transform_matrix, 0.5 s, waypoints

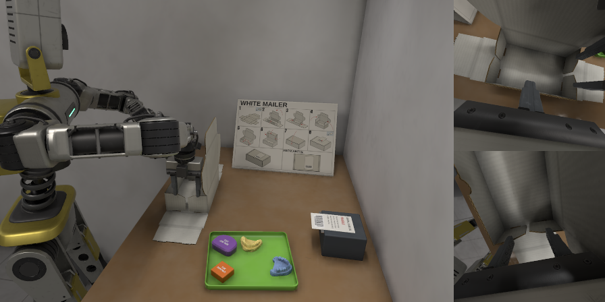R 415 -17 82, 0 1 -100, 93 -37 0, 65. L 396 122 109, 48 -19 -86, -37 -93 -1, 0. Base. Camera 336 -946 641, 21 89 -41, 97 -23 -1
right matrix: 0.374 0.927 0.002 0.415 0.927 -0.374 0.009 -0.017 0.009 -0.001 -1.000 0.082; gripper: 0.065
left matrix: 0.795 -0.370 0.481 0.396 -0.320 -0.929 -0.187 0.122 0.516 -0.006 -0.857 0.109; gripper: 0.000
base: 0.000 0.000 0.000

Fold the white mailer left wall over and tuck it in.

right matrix: 0.372 0.928 -0.003 0.411 0.928 -0.372 0.003 -0.017 0.001 -0.004 -1.000 0.073; gripper: 0.066
left matrix: 0.901 -0.389 0.192 0.472 -0.382 -0.921 -0.074 0.251 0.206 -0.007 -0.979 0.099
